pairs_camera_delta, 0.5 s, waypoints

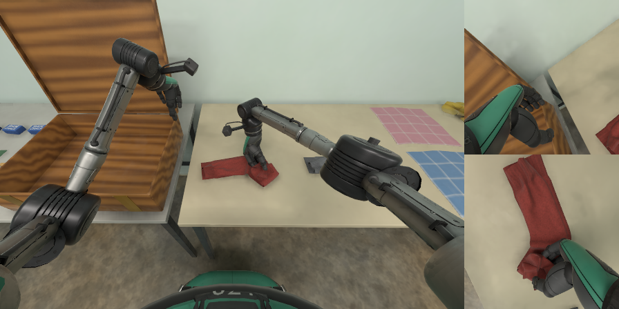R 108 49 632, 52 86 2, -36 20 91, 26, tips 15 27 124, 21 67 125, 4 69 126, -12 68 121, -28 69 110. L -181 -144 555, -1 65 76, 6 76 -65, 51, tips 15 -14 124, 21 -79 125, 4 -80 125, -12 -80 121, -27 -82 109. Base. Head 0 45. Camera 1336, 0 -65 -76

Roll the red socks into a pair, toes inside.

R: position x=-13 y=-19 z=+4 rotation rx=+8.6 ry=-5.4 rz=+4.3 grip=+4 thumb thumb_x=+0 thumb_y=-2 thumb_z=+0 index index_x=+0 index_y=+2 index_z=+0 middle middle_x=+0 middle_y=+1 middle_z=+0 ring ring_x=+0 ring_y=+2 ring_z=+0 little little_x=+0 little_y=+2 little_z=+0 | L: position x=+0 y=+0 z=+0 thumb thumb_x=+0 thumb_y=+0 thumb_z=+0 index index_x=+0 index_y=+0 index_z=+0 middle middle_x=+0 middle_y=-1 middle_z=+0 ring ring_x=+0 ring_y=+0 ring_z=+0 little little_x=+0 little_y=+0 little_z=+0 | base forward=+0 left=+0 turn_left=+0.0
